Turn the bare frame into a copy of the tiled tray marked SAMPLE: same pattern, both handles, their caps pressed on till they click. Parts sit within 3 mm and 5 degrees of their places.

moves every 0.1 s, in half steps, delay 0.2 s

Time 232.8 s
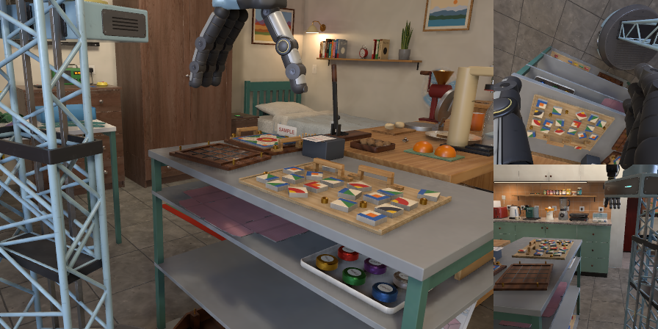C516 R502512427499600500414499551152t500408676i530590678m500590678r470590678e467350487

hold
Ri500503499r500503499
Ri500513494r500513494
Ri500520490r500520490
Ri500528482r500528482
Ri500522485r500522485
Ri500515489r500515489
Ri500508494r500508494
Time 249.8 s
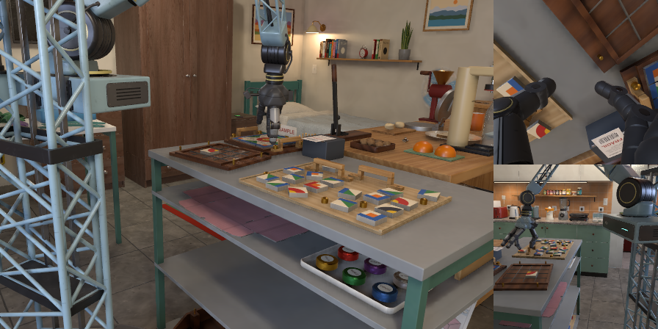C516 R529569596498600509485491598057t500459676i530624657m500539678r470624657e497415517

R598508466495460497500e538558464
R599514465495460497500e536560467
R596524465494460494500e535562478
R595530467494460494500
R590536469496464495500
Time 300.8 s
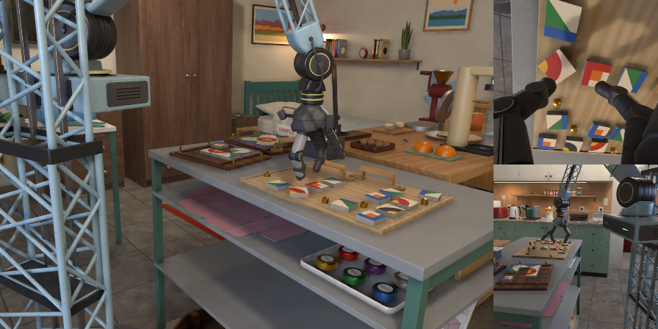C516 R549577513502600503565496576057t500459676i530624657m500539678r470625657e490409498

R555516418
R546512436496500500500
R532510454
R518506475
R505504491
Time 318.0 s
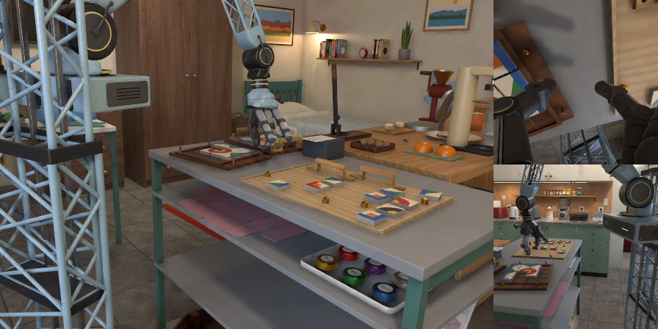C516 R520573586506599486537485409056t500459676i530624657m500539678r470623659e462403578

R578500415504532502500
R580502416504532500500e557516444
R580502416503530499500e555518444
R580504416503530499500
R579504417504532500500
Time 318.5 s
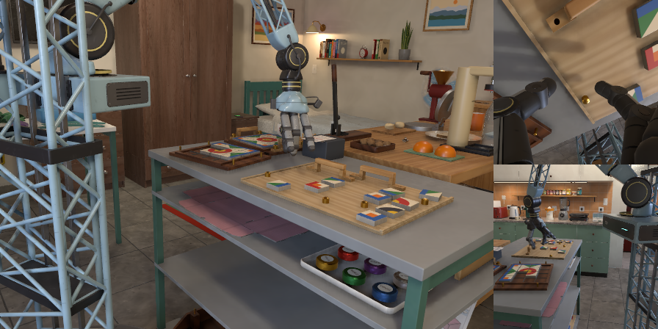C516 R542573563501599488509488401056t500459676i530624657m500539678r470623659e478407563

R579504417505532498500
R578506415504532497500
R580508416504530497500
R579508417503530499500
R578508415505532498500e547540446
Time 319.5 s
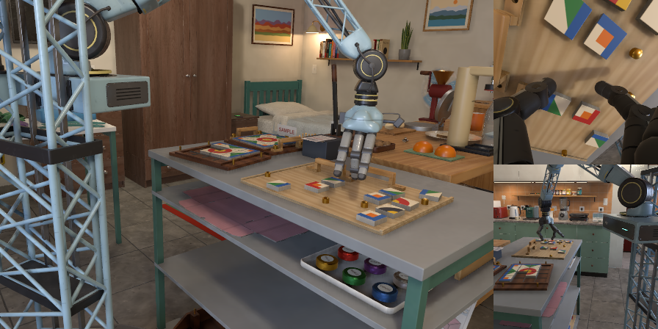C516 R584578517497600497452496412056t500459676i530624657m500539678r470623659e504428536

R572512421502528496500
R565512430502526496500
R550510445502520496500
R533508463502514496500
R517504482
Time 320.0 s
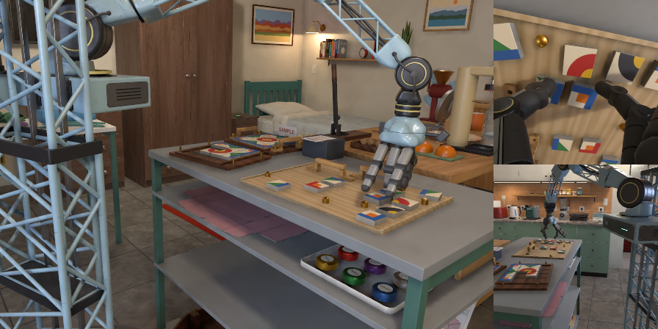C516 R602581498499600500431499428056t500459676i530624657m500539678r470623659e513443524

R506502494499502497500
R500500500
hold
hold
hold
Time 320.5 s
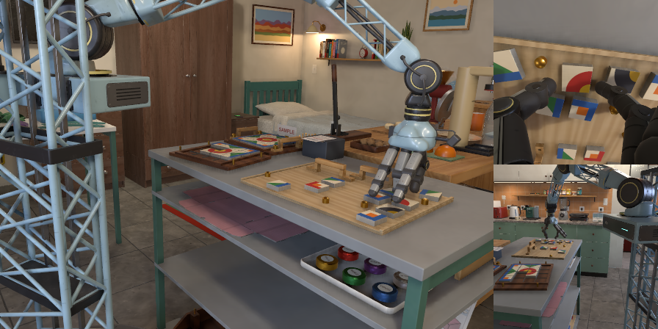C516 R605582495500600500429500430056t500459676i530624657m500539678r470623659e514445522

R497510501500504500500
R497522501500506500500
R498530499
R500528500t500502500m500498500r500502498
R500518500t500505500m500495500
R500508500
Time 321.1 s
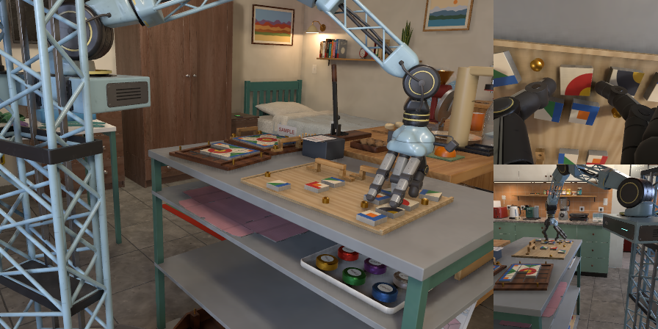C516 R604587495500600500427500432056t500459676i530624657m500539678r470623659e515449522

Rt500505500m500495500
Rt500505500m500495500
Rt500501500m500499500
Rt500503499i500498501m500494498r500502498
Rt500505498i500493505m500489497r500498502
R500496500t500507498i500493506m500487497r500494505
R500486500i500492506r500491507
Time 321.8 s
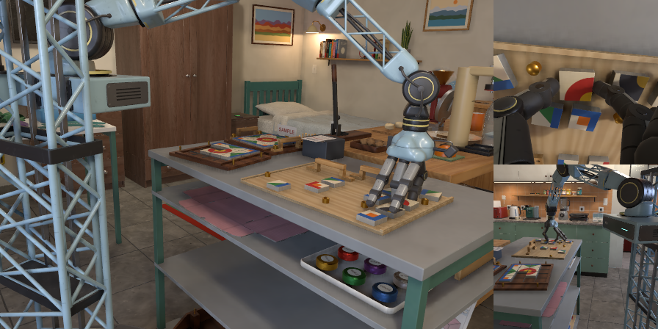C516 R604589495500600500427500432047t500464676i530623658m500534678r470622660e515450522

R494476506500498500500t500508498i500492506r500491506
R484470517500494500500i500492506r500494504
R470468531499490502500i500492505r500498501
R453472550498484504500i500492505r500501499
R439474567496476503500i500492505
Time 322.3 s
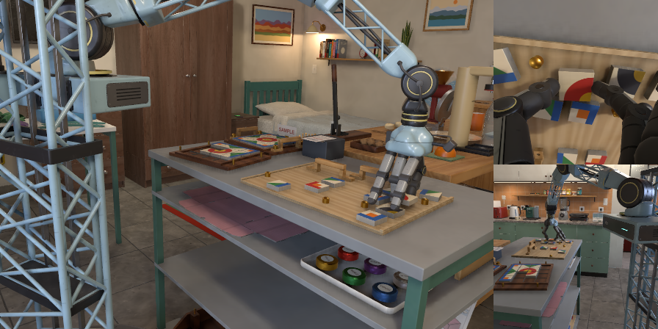C516 R602584497500600500429500430045t500465675i530611667m500533678r470606672e512443525

R430478576496472503500i500492505
R422482581496472503500i500492504e460436540
R422486581498472504500i500493503e460442540
R424486582498472504500e460450544
R424490582496472503500i500497502e458456548
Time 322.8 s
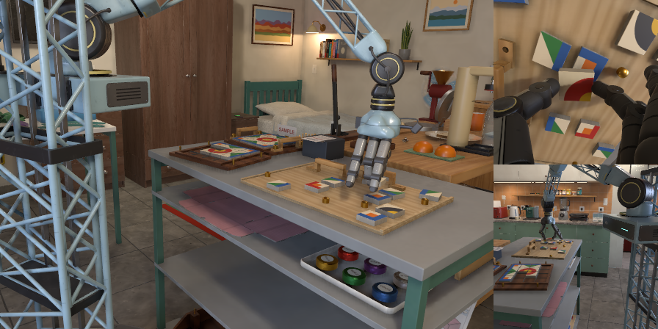C516 R584578516499600497447497415045t500465675i530599674m500533678r470603674e502426536

R421492583496472503500e458458548
R421492583496470503500e458462548
R424492582496470503500e458466548
R422496581496472503500e458470548
R422496581496472503500e458472548
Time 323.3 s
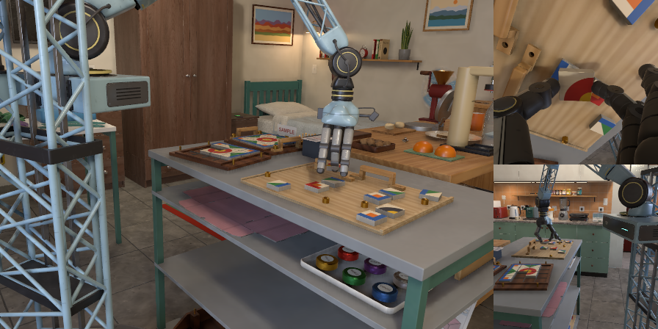C516 R564576539499600494472494404045t500465675i530595676m500533678r470603674e491414550

R422496581496472503500e456474549
R424498582496472503500e453478550
R423498584497472501500e453480550
R422498581496472500500e450480550
R422498581496472500500
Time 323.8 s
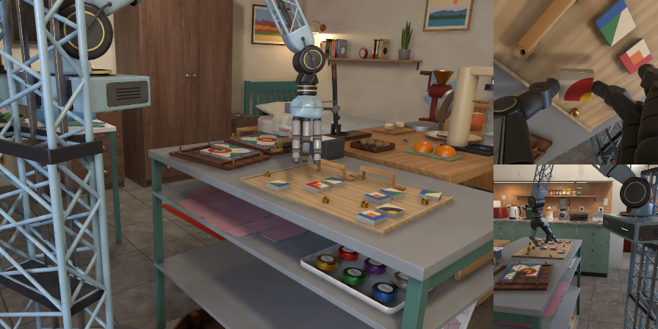C516 R543575561500600490499490400045t500465675i530595677m500533678r470603674e478408563

R422500581497470501500
R422502581497470501500
R422502581497472501500
R422500581496472500500
R422502581496472500500
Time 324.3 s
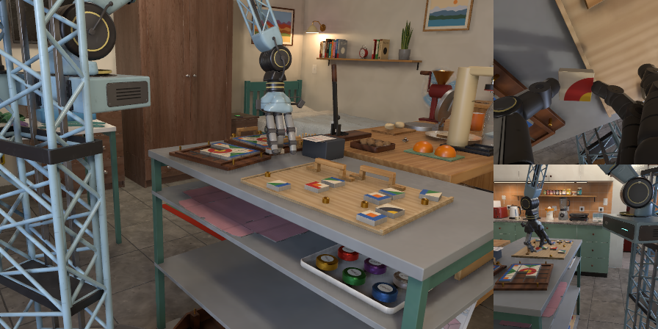C516 R522575583504599487526487404045t500465675i530595677m500533678r470603674e464404577

R421504583496472498500
R422506581498472499500e441500546
R421506580498472499500e443502542
R423506579496470498500e441504543
R422510581496470498500
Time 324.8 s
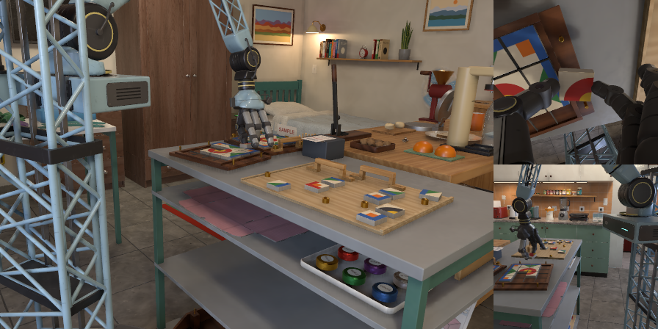C516 R501576605509599486550483415045t500465675i530595677m500533678r470603674e447404591

R426512578498472499500
R432512572499476497500
R442512557499480497500
R458512541498486499500
R478508524500490500500
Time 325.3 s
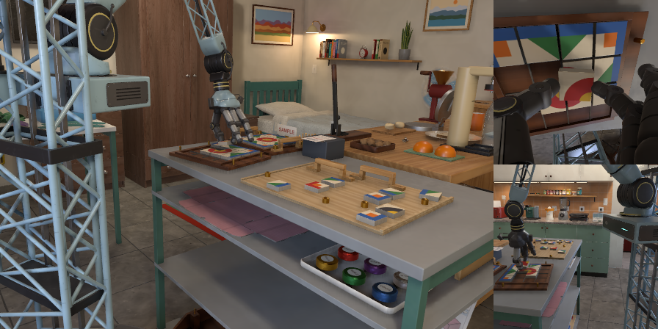C516 R482579626515598486570480431045t500465675i530595677m500533678r470602674e431407603

R493502510
hold
hold
hold
R500506500502500501500
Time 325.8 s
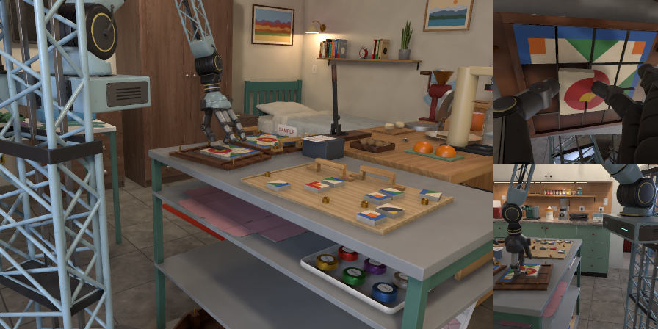C516 R477580630516598486574479436045t500465675i530595677m500533678r470602674e428408605

R498514499
R499516497502502501500
R500514500
R500510500
R500508500t500506499m500491498r500504497
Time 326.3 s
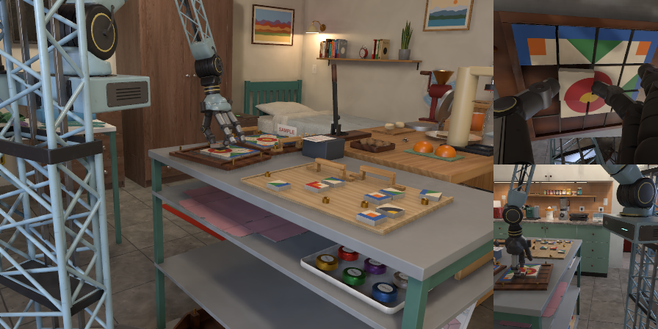C516 R477583630515598488573481435045t500465675i530595677m500533678r470602674e430410606

Rt500502500m500497500r500502499
R501502498t500499500m500501500r500501500
hold
R500500500t500499500m500501500
Rt500499500r500499500
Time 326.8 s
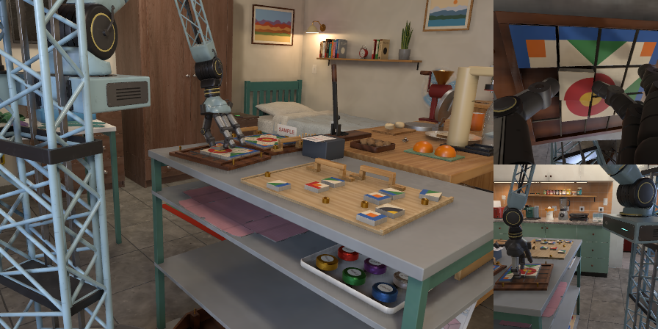C516 R477585630515598488573481435048t500464676i530595677m500535678r470602674e430411607

Rt500496500i500512493m500504500r500509494
Ri500520488m500504500r500514491
Rt500496500i500522486r500515490
R501498498i500518488m500502500r500512491
R504488497i500512491r500509493
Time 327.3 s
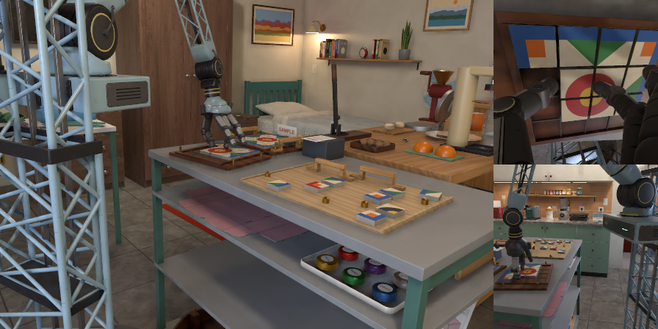C516 R477585630515598488573481435054t500461676i530608669m500538678r470612668e430411607

R509476491r500506495
R523470474i500503497r500505495
R538472455502502501500
R557474437502504501500i500503497r500502498e553472449
R569478426501504503500i500504496r500503497e565476442
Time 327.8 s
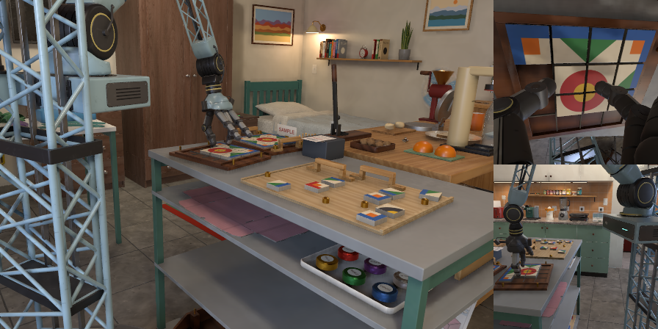C516 R480580626515598488573481435056t500459675i530622659m500539678r470622659e433406601

R575482420503504504500r500503497
R574486417503506504500r500505496
R575488416503506504500r500503497
R578492415503504504500
R577496416504504502500r500505496
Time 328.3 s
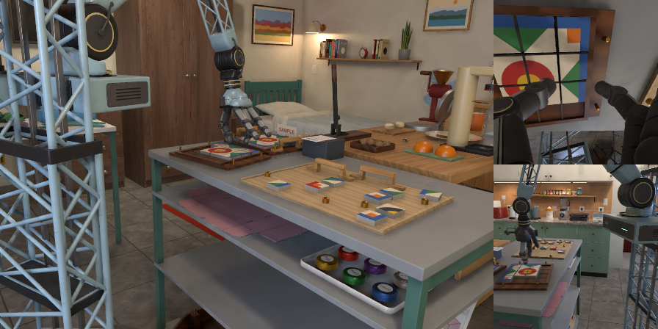C516 R499574606512599489571484431056t500459675i530622660m500539678r470621661e451400585

R577496416502506501500r500505496
R575496416501506503500
R575498416503504504500e564504428
R577500416504504502500e563506425
R577502416502506501500e558510427
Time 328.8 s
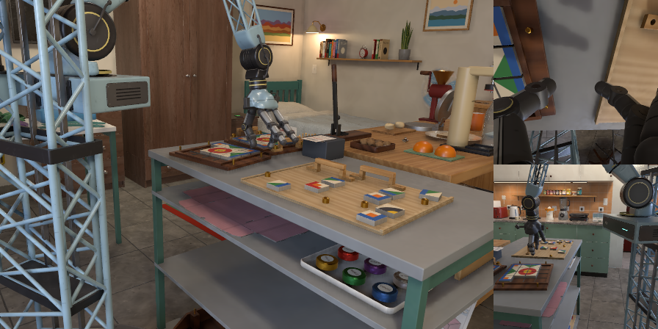C516 R519573583508599491568488428056t500459675i530622660m500539678r470624658e468400566

R576504418502506501500e552514428
R574504417504504502500e551516427
R575502416504504502500e548518428
R575504416504504502500e547522430
R577508416504506502500e545526429
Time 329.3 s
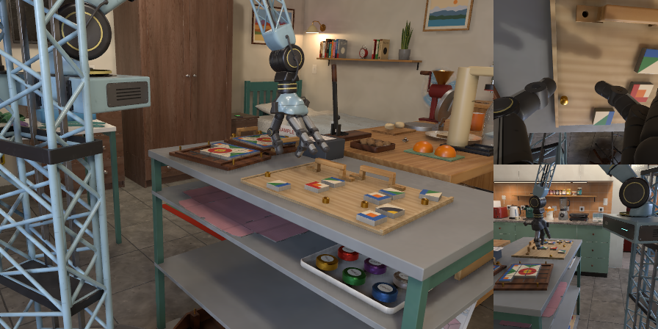C516 R540574560506600494565491425057t500459675i530622660m500539678r470625657e482404546

R577508416502506501500e542528430
R575508416502504501500e541532433
R574508417504504502500e540534435
R574512417504506502500e540538435
R577512416502506501500e537542436
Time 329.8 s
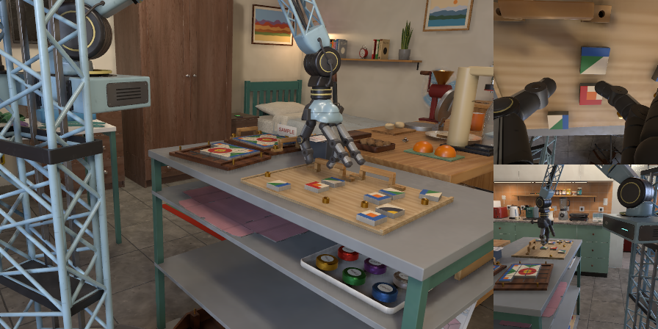C516 R560576537503600496562495422057t500459675i530622660m500539678r470625657e494412527

R577512416502504501500e534546437
R574512417504504502500e532548440
R570512422504504502500e531548446
R562512431503504499500e526546455
R544510451501504498500e518536467
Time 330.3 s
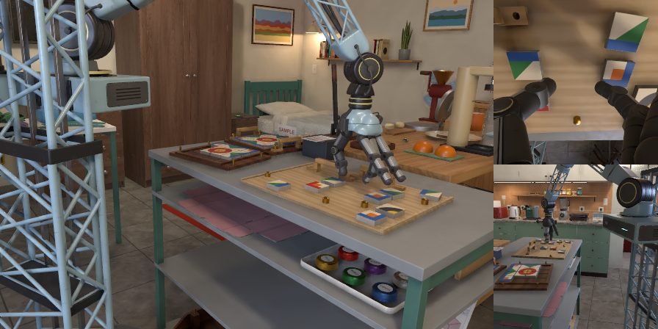C516 R581580514500600499558499419057t500459675i530622660m500539678r470625657e504425510

R528508470e511524479
R512504486e507510492
Re503502499
R500500500500500500500
hold
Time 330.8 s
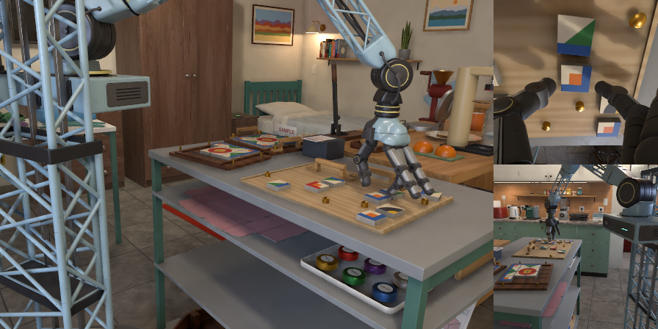C516 R590582504500600500557500418057t500459675i530622660m500539678r470625657e507431505

hold
R497510501500502500500
R496520503
R499528502500502500500
R502528501t500501500i500503497m500498500
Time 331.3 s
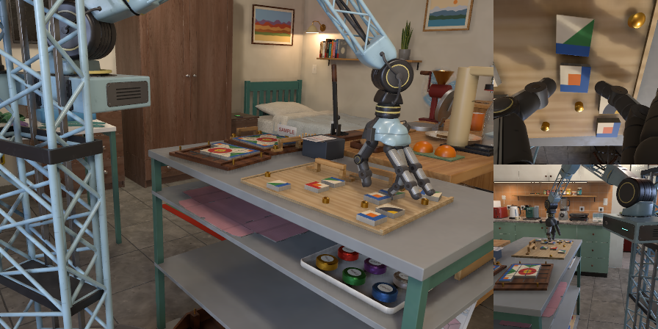C516 R589584505500600500556500417057t500459675i530622660m500539678r470625657e507433505

R500520500t500504500m500495500
hold
R500502500t500504500m500495500
Rt500504500m500495500
Rt500504500m500495500
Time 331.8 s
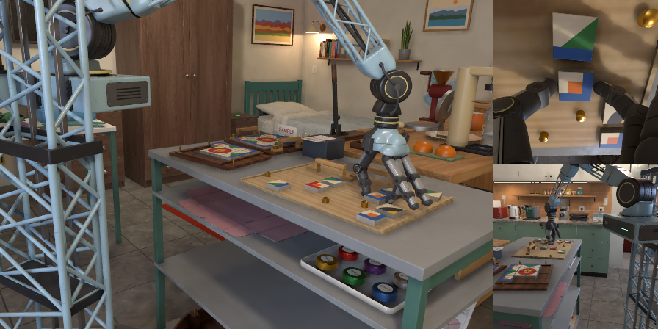C516 R590589505500600500556500417050t500462676i530621660m500535678r470625657e509435506

Rt500501500m500497499
Rt500503499i500502498m500493498r500497502
R499498502t500506499i500497502m500488497r500493506
R499490502t500507498i500494505m500488497r500493506
R497482501t500508498i500493505m500488497r500492506
R495478502i500495504r500492506
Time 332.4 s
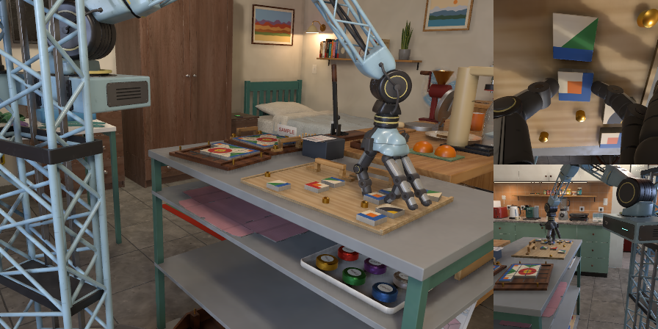C516 R590588505500600500556500417046t500463676i530615665m500532678r470620661e509435506

R482478513i500496503r500492506
R464478528498498499500i500494504r500492505
R444480545496496498500i500497502r500492505
R428482557496494498500r500492505
R418484563496494498500i500499501r500492505
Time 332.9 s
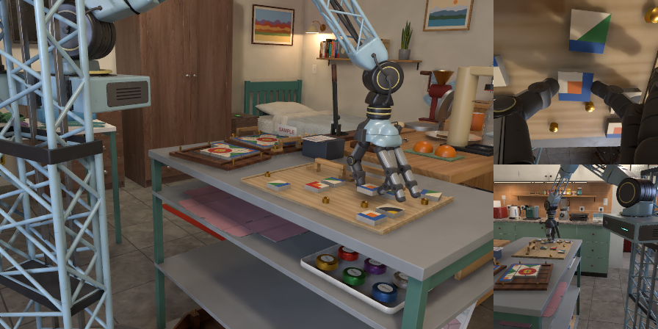C516 R582583511501600499557499418045t500464675i530607671m500532678r470607670e504426510

R416484568496494498500
R412486571496494498500e462450554
R413486569496494498500i500501500e460454553
R414488567496494498500e459458560
R413488569496494500500e459462564
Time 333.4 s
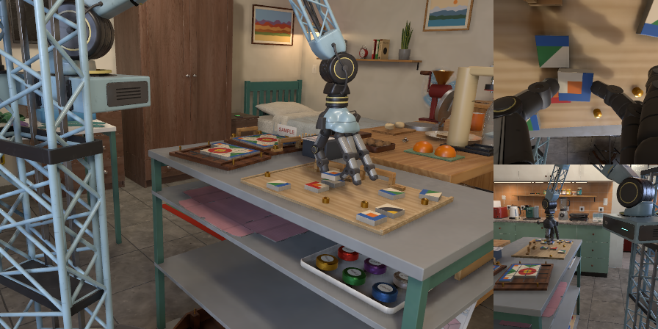C516 R560579528504600496561494421045t500464675i530607671m500532678r470600675e494412525

R413490569496494500500
R414490567496494498500
R414492567496494498500
R413492569496494498500
R413494569496494498500
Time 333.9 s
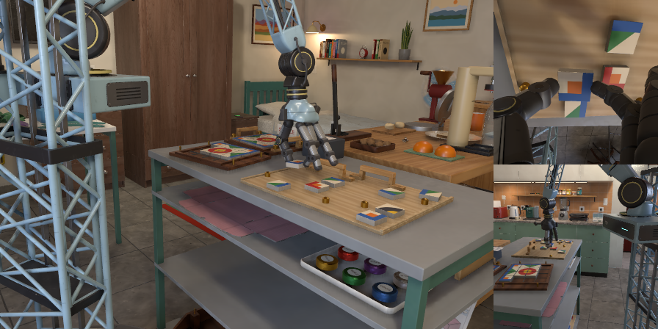C516 R536576547507599493565490425045t500464675i530607671m500532678r470600675e481402543

R417496566496494498500
R417498565496496498500e449486566
R420498564496496498500e448488558
R421500562496494498500e449492557
R417504565496494498500e449494557
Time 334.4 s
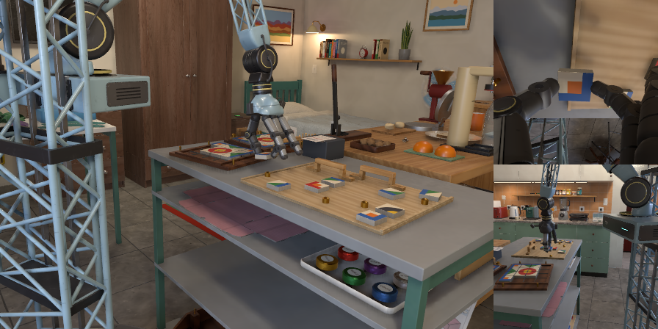C516 R514575565510599490569485429045t500464675i530607671m500532678r470600675e467397563

R414506567496494498500e445498559
R414510567496494498500e443502563
R415514565496494498500e443506563
R421516562498494499500e441510563
R432516554498496499500e443512560
